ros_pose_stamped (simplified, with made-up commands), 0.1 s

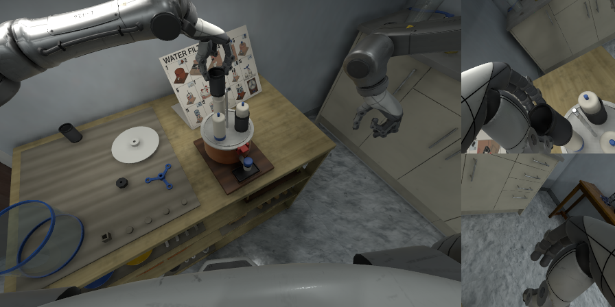R 490 -467 204, 0 0 -100, -51 -86 0, 42, tips 14 22 134, 26 79 135, 7 80 135, -11 44 71. L 635 -19 330, -3 0 -100, -56 83 2, 42, tips 14 -21 134, 26 -78 135, 7 -79 135, -11 -47 60. Base. Head -6 55. Camera 128 -10 664, 56 -5 -83, -10 -100 0
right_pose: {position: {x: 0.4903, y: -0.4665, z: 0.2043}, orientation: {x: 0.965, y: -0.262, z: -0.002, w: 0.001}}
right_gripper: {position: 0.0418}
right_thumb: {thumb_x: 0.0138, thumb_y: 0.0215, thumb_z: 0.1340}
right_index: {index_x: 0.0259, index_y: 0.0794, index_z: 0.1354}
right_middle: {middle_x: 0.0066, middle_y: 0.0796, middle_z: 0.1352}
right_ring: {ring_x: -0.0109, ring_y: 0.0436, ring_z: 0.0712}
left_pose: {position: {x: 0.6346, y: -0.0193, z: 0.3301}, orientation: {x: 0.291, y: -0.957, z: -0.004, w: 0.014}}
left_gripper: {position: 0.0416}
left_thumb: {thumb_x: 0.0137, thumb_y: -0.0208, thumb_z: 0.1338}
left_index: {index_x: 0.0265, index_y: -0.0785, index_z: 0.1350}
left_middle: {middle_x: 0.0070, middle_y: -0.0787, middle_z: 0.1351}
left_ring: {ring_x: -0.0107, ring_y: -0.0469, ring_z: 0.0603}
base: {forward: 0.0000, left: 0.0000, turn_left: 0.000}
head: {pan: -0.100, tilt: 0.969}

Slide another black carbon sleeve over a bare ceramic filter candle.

right_pose: {position: {x: 0.4901, y: -0.4656, z: 0.2048}, orientation: {x: 0.965, y: -0.262, z: -0.002, w: 0.001}}
right_gripper: {position: 0.0420}
right_thumb: {thumb_x: 0.0143, thumb_y: 0.0213, thumb_z: 0.1340}
right_middle: {middle_x: 0.0063, middle_y: 0.0799, middle_z: 0.1351}
right_ring: {ring_x: -0.0109, ring_y: 0.0436, ring_z: 0.0713}
left_pose: {position: {x: 0.6400, y: -0.0237, z: 0.3231}, orientation: {x: 0.301, y: -0.953, z: -0.001, w: 0.005}}
left_gripper: {position: 0.0271}
left_thumb: {thumb_x: 0.0137, thumb_y: -0.0350, thumb_z: 0.1310}
left_index: {index_x: 0.0256, index_y: -0.0718, index_z: 0.1337}
left_middle: {middle_x: 0.0067, middle_y: -0.0718, middle_z: 0.1331}
left_ring: {ring_x: -0.0107, ring_y: -0.0470, ring_z: 0.0603}
base: {forward: 0.0001, left: -0.0001, turn_left: -0.001}
head: {pan: -0.100, tilt: 0.967}
